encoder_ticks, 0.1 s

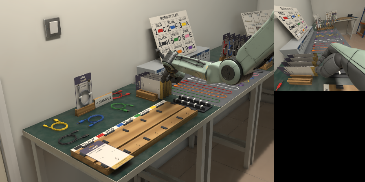R joints -7 33 58 -42 -60 120, 850 -24 111, 67 11 -74, 9 -99 -6, 0, tips 20 42 149, 21 70 150, 8 53 90, -13 48 79. Torso joints 732. Base. Camera -435 910 679, 80 -47 -37, -52 -85 -4
1968,2428,2702,1565,1370,3410,0,20,42,149,21,70,150,8,53,90,-13,48,79,732,0,0,2048

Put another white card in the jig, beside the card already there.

1969,2444,2664,1563,1385,3424,0,19,43,149,22,70,150,8,52,90,-13,48,80,732,0,0,2048
